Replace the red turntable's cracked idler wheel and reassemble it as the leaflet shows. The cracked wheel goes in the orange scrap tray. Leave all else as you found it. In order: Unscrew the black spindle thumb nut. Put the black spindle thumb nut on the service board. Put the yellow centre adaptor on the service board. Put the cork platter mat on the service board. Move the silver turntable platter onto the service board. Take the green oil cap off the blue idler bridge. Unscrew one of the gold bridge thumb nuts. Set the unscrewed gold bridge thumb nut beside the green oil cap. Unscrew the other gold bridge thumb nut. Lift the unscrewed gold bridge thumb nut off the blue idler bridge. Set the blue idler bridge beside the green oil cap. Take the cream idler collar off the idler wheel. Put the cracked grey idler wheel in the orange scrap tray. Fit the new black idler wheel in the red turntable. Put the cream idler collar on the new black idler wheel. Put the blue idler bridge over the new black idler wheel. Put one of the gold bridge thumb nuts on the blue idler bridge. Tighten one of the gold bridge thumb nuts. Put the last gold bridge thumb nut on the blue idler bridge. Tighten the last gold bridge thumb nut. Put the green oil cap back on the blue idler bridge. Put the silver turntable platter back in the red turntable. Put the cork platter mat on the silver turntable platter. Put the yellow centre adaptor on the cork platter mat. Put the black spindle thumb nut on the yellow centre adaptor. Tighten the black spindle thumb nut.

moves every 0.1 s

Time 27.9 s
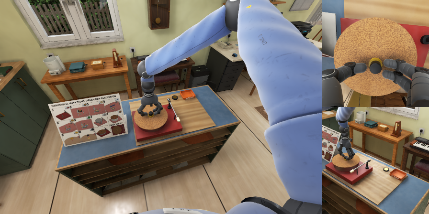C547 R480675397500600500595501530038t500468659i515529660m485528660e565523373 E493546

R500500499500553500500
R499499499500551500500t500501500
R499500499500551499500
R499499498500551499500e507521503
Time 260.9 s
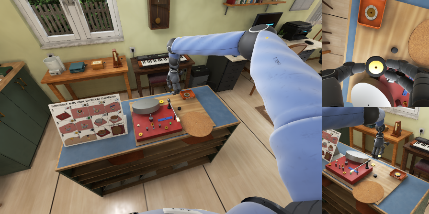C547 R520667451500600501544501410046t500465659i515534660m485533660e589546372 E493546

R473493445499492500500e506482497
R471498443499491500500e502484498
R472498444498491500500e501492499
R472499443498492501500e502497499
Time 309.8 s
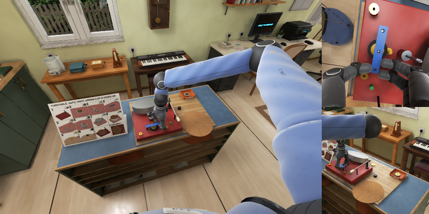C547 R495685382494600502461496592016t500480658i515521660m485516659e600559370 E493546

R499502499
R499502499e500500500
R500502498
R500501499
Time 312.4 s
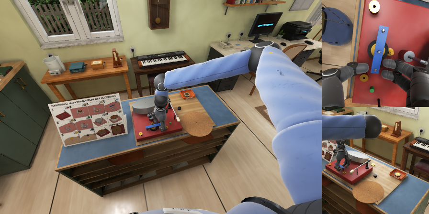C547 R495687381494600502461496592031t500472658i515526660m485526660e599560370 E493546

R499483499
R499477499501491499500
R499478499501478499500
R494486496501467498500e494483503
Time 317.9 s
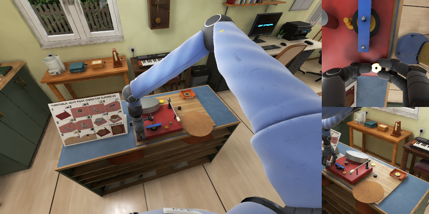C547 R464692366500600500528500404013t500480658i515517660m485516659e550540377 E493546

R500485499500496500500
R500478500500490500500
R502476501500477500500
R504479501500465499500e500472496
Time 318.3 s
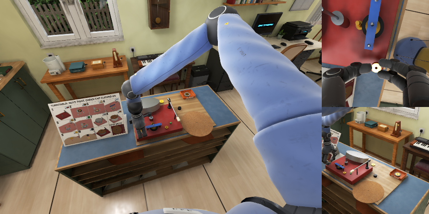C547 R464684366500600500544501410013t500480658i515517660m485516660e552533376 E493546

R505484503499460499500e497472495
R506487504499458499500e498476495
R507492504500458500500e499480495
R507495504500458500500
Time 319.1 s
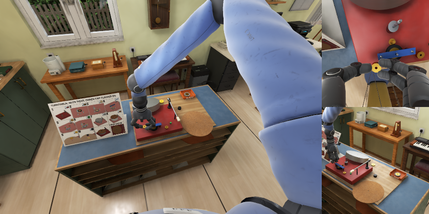C547 R471678371500600500599500511013t500480658i515517660m485516660e549515371 E493546

R508498505500458500500e505497499
R508498506500458500500e511503501
R510500505500458500500e505497499
R509499505500458499500e505498500
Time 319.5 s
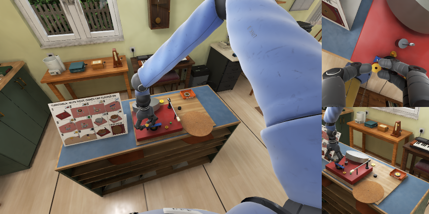C547 R475678373499600500575500567013t500480658i515517660m485516660e551512371 E493546

R507500504500457499500e521518506
R505501503500459500500e521519506
R505503502500464500500e506507502
R501502500500471500500
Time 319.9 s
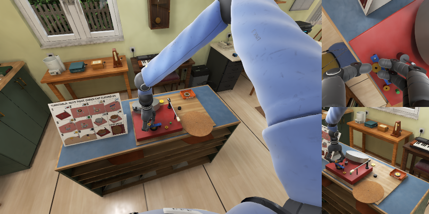C547 R478679375500600500525500597013t500480658i515517660m485516660e556516372 E493546

R498501499500484499500
R498499499501494499500
hold
R500499499
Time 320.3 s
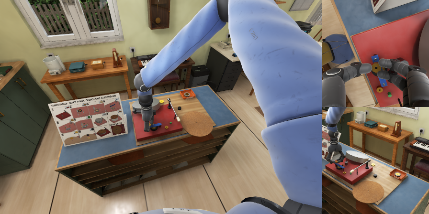C547 R478680375500600500510500600013t500480658i515517660m485516660e554515372 E493546

hold
hold
R495499498
R491500497
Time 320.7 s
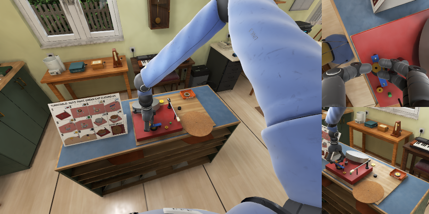C547 R478680375500600500510500600013t500480658i515517660m485516660e553515371 E493546

R490502497
R492503498
R496502499
R498500499
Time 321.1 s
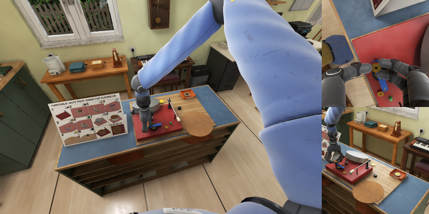C547 R475681375500600500510500600013t500480658i515517660m485516660e551516372 E493546

R499499499500500501500
hold
hold
hold
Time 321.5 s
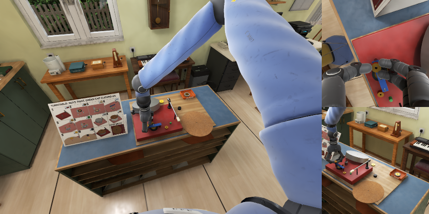C547 R475682375500600500510500600013t500480658i515517660m485516660e551517372 E493546

R499500499
hold
R500501499
R500502499
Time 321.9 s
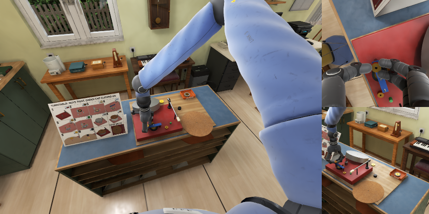C547 R475682375500600500510500600013t500480658i515517660m485516660e551517372 E493546

R499504498
R499503498
R500498499
hold
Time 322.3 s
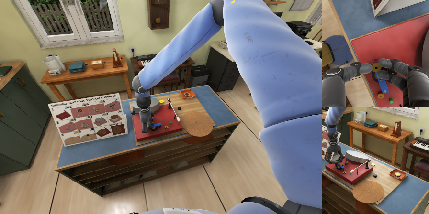C547 R475683375500600500510500600013t500481658i515517660m485515660e551518372 E493546

hold
hold
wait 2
R499499498500508500500i500494497
R499499498500519500500t500505498m500497499
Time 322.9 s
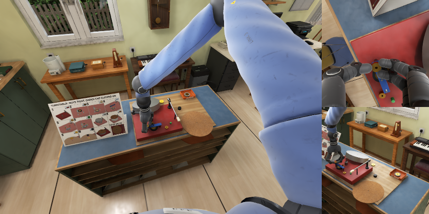C547 R475683375500600500518500598013t500481658i515517660m485515659e552518372 E493546

R499499499500533500500
R498499499500545500500
R498499499500551500500e514522505
R498499499500551500500
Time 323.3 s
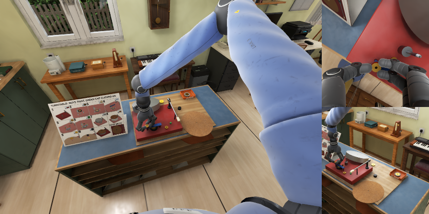C547 R474683375500600500574500568013t500481658i515517660m485515660e557525374 E493546

R498499500501552500500e513521504
R498499500501552500500
R499499500501552500500e513521503
R499499500500552500500
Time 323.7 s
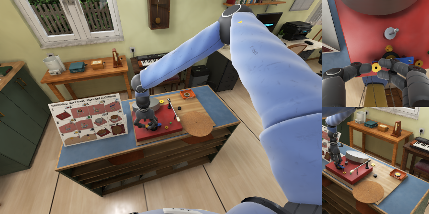C547 R474683375500600500600500508013t500480658i515516660m485515660e563533375 E493546

R499500500500553500500e511520502
R499499500500552500500
R500499500501552500500
R500499500501551500500e510519501
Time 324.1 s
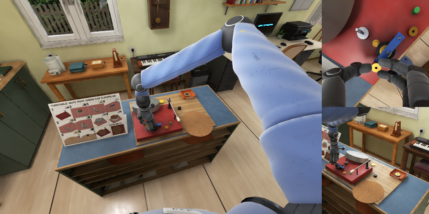C547 R474683376500600500571500429013t500480658i515516660m485515660e568541376 E493546

R500500500500550500500
R500500500500550500500
R500499500500550500500e509516500
R500499500500550500500
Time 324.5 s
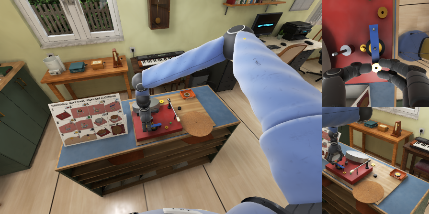C547 R474683376499600500505500400013t500481658i515517660m485516660e571548376 E493546

R500500499500550500500
R500499499500550500500
R501499499500550500500e506516500
R500500499501550499500
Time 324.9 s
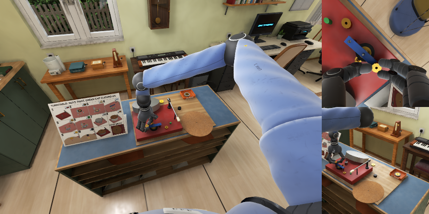C547 R475683376500600500437500422013t500481658i515517660m485516660e575555376 E493546

R500499499501550500500
R500499498500550500500e505514499
R500500498500549500500
R500500498500550500500
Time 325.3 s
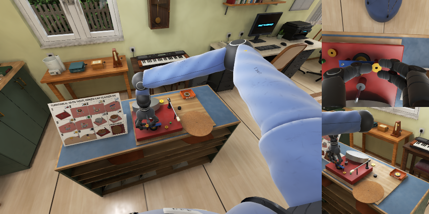C547 R475682376500600500401500484013t500481658i515517660m485516660e576560376 E493546

R499499498500550500500
R499500498500550500500e505515498
R499499498501549500500
R499499498501549500500
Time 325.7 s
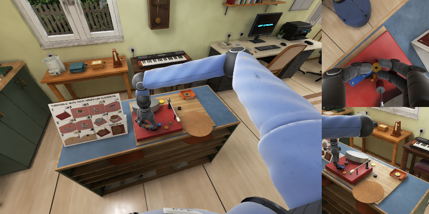C547 R475683375500600500416500554013t500481658i515517660m485515660e578567375 E493546

R499500498500551500500e505514498
R498500498500550501500
R498499499500542500500
R499499499500524500500
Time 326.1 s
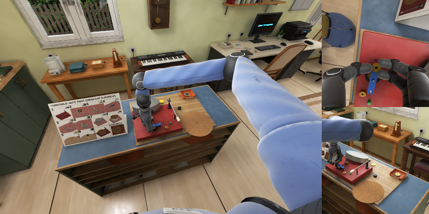C547 R475683375500600500465500594013t500481658i515517660m485515660e579572374 E493546

hold
hold
R499498499e499493501
R499497499e498486502
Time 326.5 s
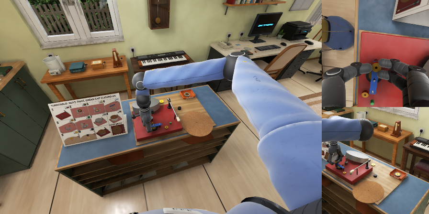C547 R475683375500600500467500595013t500481658i515517660m485515660e579572374 E493546

hold
hold
hold
R499495499e499493501
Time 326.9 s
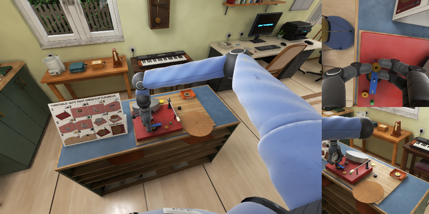C547 R475683375500600500467500594013t500481658i515517660m485515660e578569374 E493546

R499493499501499500500e500488501
R499491499501491500500e500487501
R499489500500481500500e499487501
R499488500500469500500m500496496e500486501
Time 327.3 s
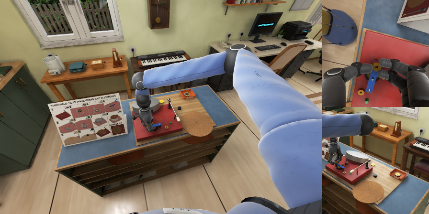C547 R475682374500600499450501587012t500482658i515518662m485516662e578565375 E493546

R498487500501460500500e500484501
R498487500501457501500e499483501
R498487499501455501500
R499489498501456501500
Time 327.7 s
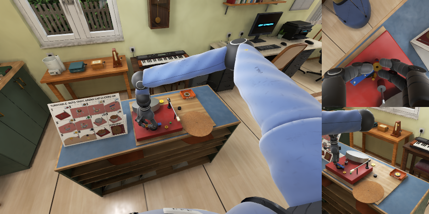C547 R475681374501600499409501541012t500484657i515519663m485517663e576559375 E493546

R499490498501456500500
R498489498500456501500e500482501
R498489497500456501500
R499489497500456501500
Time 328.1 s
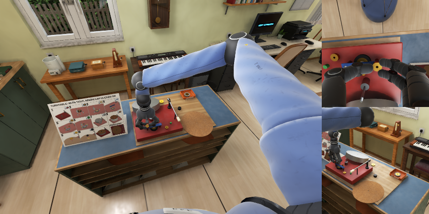C547 R476681375501600500401501486012t500483657i515518663m485517663e575554375 E493546

R499489497500455501500
R499489497500455501500e503483500
R498490496500455502500e501482499
R498490497499456501500e500483499
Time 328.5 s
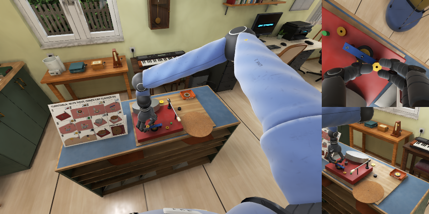C547 R476681375501600501436501423012t500483657i515518663m485517663e573548375 E493546

R499491497499456501500e502486499
R499488498499456501500e502484499
R499490497499456501500e500483499
R500492497499456500500e500485499
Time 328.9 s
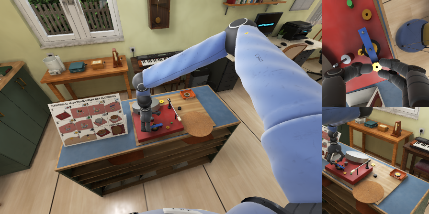C547 R477682374500600501494501400012t500483657i515518663m485517663e571543375 E493546

R500490498499456500500e497482498
R500490498499455500500
R501491498498456500500
R501490499499457500500
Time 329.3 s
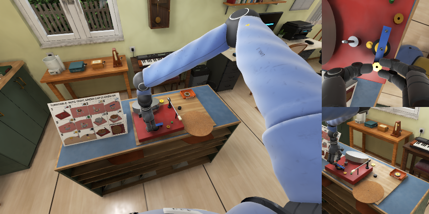C547 R477680374500600501549501413012t500483657i515518663m485517663e569536375 E493546

R502492499499456499500e492480498
R501491500499456499500
R502491501499456499500
R503492501500456499500
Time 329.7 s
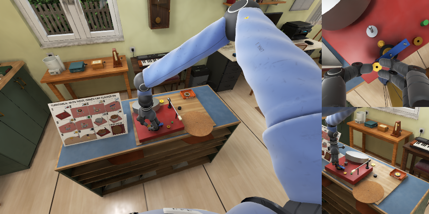C547 R477680374499600500595501468012t500483657i515518663m485517663e567530374 E493546

R503492502500456499500e490481497
R503493503500456498500e488480497
R503492503500456498500e489481497
R503493503500456499500e489481496
